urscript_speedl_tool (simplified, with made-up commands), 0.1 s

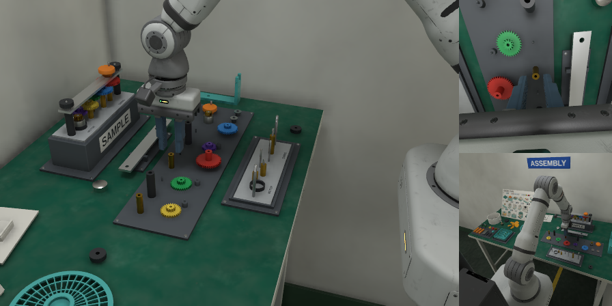R -101 513 826, 0 100 0, -96 0 28, 24. Base. Camera 568, 2 54 84, 100 -3 0

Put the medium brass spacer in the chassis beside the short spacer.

speedl(in_tool([0.010, 0.006, 0.055, 0.00, 0.00, 0.00]), a=5)
rq_move(200)
set_base([0.000, 0.000, 0.00])
